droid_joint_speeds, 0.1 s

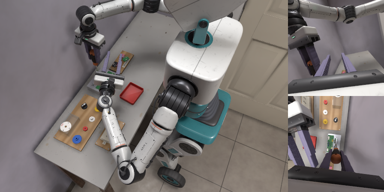R joints 97 -10 -85 50 91 -95 -28, 527 83 988, 5 1 -100, 100 -3 5, 33. L joints 9 49 -26 122 -55 28 -85, 430 45 1018, 37 -93 5, -91 -37 -20, 46. Torso joints 348. Base. Camera -59 656 1887, 25 -47 -85, -88 -47 -1

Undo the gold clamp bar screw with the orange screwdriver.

[-0.02, -0.04, 0.05, -0.07, -0.10, -0.04, 1.86, 1.00, 0.02, -0.01, -0.01, -0.02, 0.00, 0.01, 0.00, 0.64, 0.000, 0.000, 0.000, 0.00]
